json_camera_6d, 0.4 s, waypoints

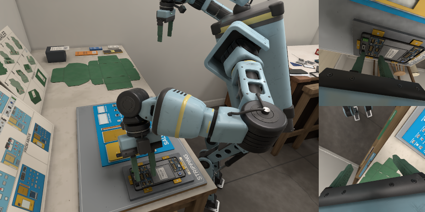R 28 -345 956, -5 83 56, -42 49 -77, 110. L -40 192 548, 13 97 18, 93 -19 32, 36. Base. Camera 518, 5 -83 -56
{"right": {"position": [0.028, -0.345, 0.956], "rotation": [0.907, 0.275, -0.319, -0.418, 0.490, -0.765], "gripper": 0.110}, "left": {"position": [-0.040, 0.192, 0.548], "rotation": [-0.346, -0.124, 0.930, 0.929, -0.187, 0.320], "gripper": 0.036}, "base": [0.000, 0.000, 0.000]}

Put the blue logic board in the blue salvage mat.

{"right": {"position": [0.028, -0.345, 0.956], "rotation": [0.907, 0.274, -0.319, -0.418, 0.490, -0.765], "gripper": 0.110}, "left": {"position": [-0.041, 0.204, 0.555], "rotation": [-0.353, -0.121, 0.928, 0.926, -0.189, 0.327], "gripper": 0.036}, "base": [0.000, 0.000, 0.000]}
